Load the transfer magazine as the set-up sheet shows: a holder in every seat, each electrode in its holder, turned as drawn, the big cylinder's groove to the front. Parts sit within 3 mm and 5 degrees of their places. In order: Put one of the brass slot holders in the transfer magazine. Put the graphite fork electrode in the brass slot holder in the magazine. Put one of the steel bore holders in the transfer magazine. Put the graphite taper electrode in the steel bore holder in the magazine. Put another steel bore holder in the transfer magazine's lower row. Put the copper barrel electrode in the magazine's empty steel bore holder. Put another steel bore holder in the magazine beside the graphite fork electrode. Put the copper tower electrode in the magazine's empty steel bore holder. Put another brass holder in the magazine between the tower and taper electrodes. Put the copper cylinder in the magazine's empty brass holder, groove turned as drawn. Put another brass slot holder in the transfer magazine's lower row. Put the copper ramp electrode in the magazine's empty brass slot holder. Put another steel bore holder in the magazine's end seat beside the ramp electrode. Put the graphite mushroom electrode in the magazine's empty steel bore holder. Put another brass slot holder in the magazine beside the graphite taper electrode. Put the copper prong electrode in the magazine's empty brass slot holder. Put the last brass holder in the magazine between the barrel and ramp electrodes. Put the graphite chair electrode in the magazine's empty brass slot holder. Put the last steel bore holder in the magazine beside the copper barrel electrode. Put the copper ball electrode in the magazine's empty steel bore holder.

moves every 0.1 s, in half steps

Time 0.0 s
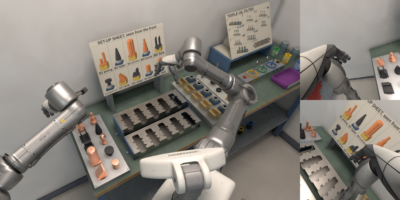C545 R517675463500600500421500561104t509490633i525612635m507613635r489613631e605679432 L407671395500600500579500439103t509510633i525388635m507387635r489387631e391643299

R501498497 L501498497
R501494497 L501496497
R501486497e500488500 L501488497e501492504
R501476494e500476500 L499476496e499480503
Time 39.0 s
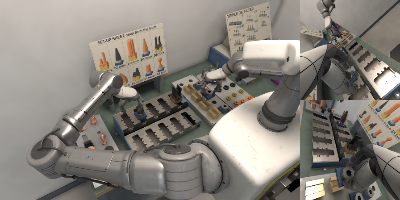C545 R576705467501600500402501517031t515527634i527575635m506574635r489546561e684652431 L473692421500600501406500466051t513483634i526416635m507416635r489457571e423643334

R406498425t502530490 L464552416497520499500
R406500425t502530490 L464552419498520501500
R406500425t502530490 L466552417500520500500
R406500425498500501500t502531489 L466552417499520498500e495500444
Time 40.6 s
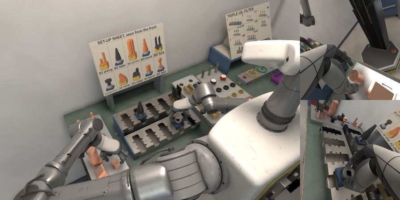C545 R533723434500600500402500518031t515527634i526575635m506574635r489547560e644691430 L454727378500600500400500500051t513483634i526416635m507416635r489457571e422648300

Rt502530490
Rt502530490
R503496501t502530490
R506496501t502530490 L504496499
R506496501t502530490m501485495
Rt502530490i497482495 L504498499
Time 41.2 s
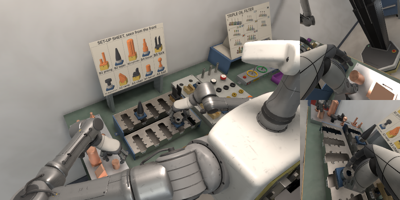C545 R534723434500600500402500518031t515527634i526575635m507574635r489547560e645691430 L455727379500600500400500500051t513483634i526416635m507416635r489457571e422648300

Rt502530490
Rt502531490m499485494
R502496499500502500500t502531490 L502502499t500497500i500503500m500503500
R503498501500506500500t502531489 L503516498t500496500i500502500m500502500
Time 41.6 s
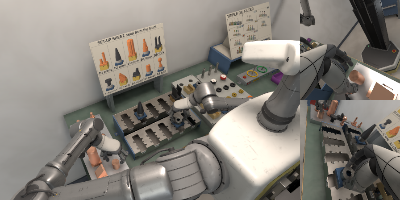C545 R534723434500600500402500519031t515527634i526575635m507574635r489547560e645691430 L455727379500600500400500500048t513481634i526417636m507417635r489457571e422648301

R504502499501506502500t502531489i497483495 L505530497500502500500t500499500i500501500m500501500
R504510499501504502500t502531489 L503536498t500499500i500501500m500501500
R503514498t502531490 L503528501t500493499i500504499m500504499r500500499
R502514499t502531490 L503514501t500499500i500502500m500501500r500500501
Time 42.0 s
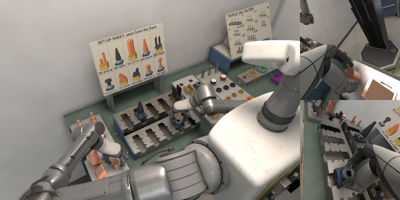C545 R534725435499600500402499521031t515527634i526574635m507573635r489547560e645692428 L455734379501600500400501501040t514477634i526420635m507420635r489457571e423653302

R502508499t502531490 L503504498r500500501
R502502499t502531490
Rt502531490
Rt502531490
Rt502531490
R502500499t501521494i498489497m500491497 Lt500498500i500503500m500502500
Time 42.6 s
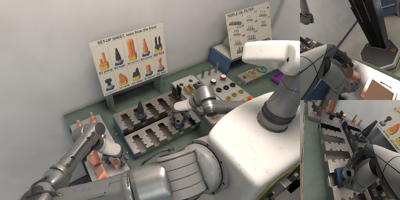C545 R534726435500600500402500521031t515527634i526575635m507573635r489547560e645693427 L455734378500600500400500501043t514479634i526420635m507419635r489457572e423653302

Rt500505499i499497499m500498499 L502496499t501495500i500505500m500505500
Rt500499500i500501500m500501500 Li500505500m500505500
L502496499t501496500i500505500m500505500
Ri500501500m500501500 Lt501496500i500505500m500505500
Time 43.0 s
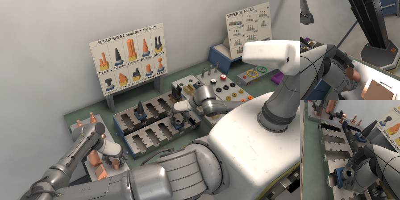C545 R534726435500600500402500521035t514524634i526576635m507575635r489547560e645693427 L455734378500600500400500501031t515474634i526426636m507426635r489457572e423653302

R503498498t500500499i500501500 Li500505500m500505500
R503494498t500497500i500504500m500504500 Lt500501500i500506500m500505500
R502482499t499493500i500507500m500508500r500498504 Lt500493499i499504499m500503499r500500499
R503466501t499491500i499509500m500511500r500499506 Lt502480494i498508497m500508496r500500497
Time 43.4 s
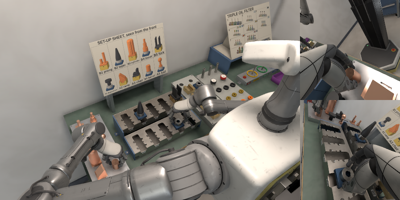C545 R534724435499600500402499521046t514520634i526582635m507582635r489545563e645692427 L455734378500600500400500501028t515473634i526430636m507429636r489457571e423653302

R506452501m500507500r500499506 Lt503468489i498512495m500512494
R513448506i500503500r500499506 L503492501t503469489i498514495m500513494r500500497
R532456520502502499500t500499500 L504472499t503470489i498515495m499515494r500500497
R549468535r500499503 L506450501t503470489r500500497
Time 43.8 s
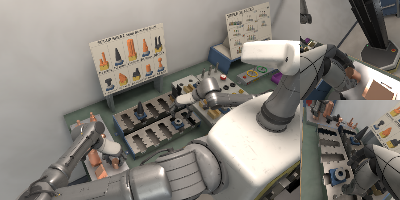C545 R538715437500600501402500522056t513515634i526587635m507587635r489544570e647688432 L455731378500600500400500501025t515471634i526430635m506429635r489456567e423652301

R562482548499504498500 L513428506500498500500t503470489r500500497
R570492560497506499500 L528420518500496500500t503471489r500499497e489464512
R568496568498506501500 L552428536500492500500t503471489r500499497e491478527
R564500573500504500500 L574440552500486500500t502471489r500499497
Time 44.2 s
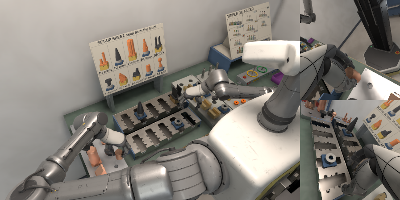C545 R551714450500600500403500525056t513515634i526587635m507587635r489544571e660679433 L462717384500600500400500497025t515471634i526430635m506429635r489456563e421645303

R557500577502504499500r500500501 L590454561500482500500t502471490
R554500579500506500500 L594464563500482500500t502471490r500499498
R551502582500506500500 L596474564502482499500t502471490
R547502584 L597476566502480499500t502471489r500498499
